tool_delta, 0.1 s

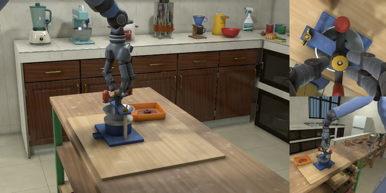R -98 409 1388, -1 100 1, 76 1 -65, 28, tips 0 -26 177, 15 25 178, -15 25 178. Base. Camera 616, 1 30 95, 100 -2 0

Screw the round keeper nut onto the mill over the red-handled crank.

R499501501500500450500t500500500i500500500m500500500 B500500500
